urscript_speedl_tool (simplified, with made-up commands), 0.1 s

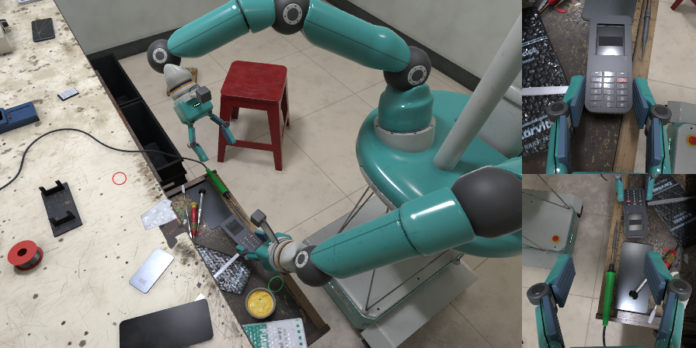R -99 599 555, 48 71 -52, -73 -1 -68, 70. L -17 740 384, -50 67 54, 73 0 68, 46. Camera 1451, 1 78 63, 100 -1 0

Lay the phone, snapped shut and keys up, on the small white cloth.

right: speedl(in_tool([0.003, 0.001, -0.008, 0.00, 0.00, 0.00]), a=5)
right: rq_move(70)
left: speedl(in_tool([0.024, 0.002, -0.026, 0.00, 0.00, 0.00]), a=5)
left: rq_move(157)
